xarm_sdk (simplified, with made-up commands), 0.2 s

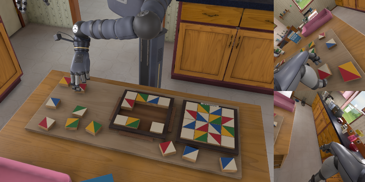R 484 -158 263, 0 0 -100, 100 0 0, 96, tips 15 -12 123, 21 106 124, 4 106 125, -13 107 122, -28 104 102. L 515 202 53, 0 0 -100, -72 -69 0, 54, tips 15 -12 125, 24 -81 125, 7 -81 125, -10 -40 66, -22 -39 59. Base. Camera 873 974 754, -49 -55 -68, -75 67 0
right.set_servo_cartesian([484.0, -157.7, 263.2, -180.0, 0.0, 89.9])
right.set_gripper_position(850)
right.move_thumb(14.9, -12.0, 123.1)
right.move_index(21.1, 105.6, 124.2)
right.move_middle(3.9, 106.3, 125.3)
right.move_ring(-12.5, 106.7, 121.6)
right.move_little(-28.2, 104.3, 102.2)
left.set_servo_cartesian([515.1, 202.2, 53.3, 179.9, 0.0, -46.1])
left.set_gripper_position(482)
left.move_thumb(15.0, -11.9, 124.7)
left.move_index(24.2, -81.3, 125.5)
left.move_middle(6.7, -81.4, 125.5)
left.move_ring(-10.0, -40.4, 65.7)
left.move_little(-21.5, -39.0, 59.4)
base.move(0.0, 0.0, 0.0)

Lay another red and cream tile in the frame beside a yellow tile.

right.set_servo_cartesian([484.2, -157.5, 263.1, -180.0, 0.0, 89.9])
left.set_servo_cartesian([515.2, 202.2, 40.1, 179.9, 0.0, -46.1])
left.set_gripper_position(399)
left.move_thumb(15.0, -16.9, 124.7)
left.move_index(24.2, -76.3, 125.5)
left.move_middle(6.7, -76.4, 125.5)
left.move_ring(-10.0, -40.4, 65.4)
left.move_little(-21.3, -39.1, 59.5)
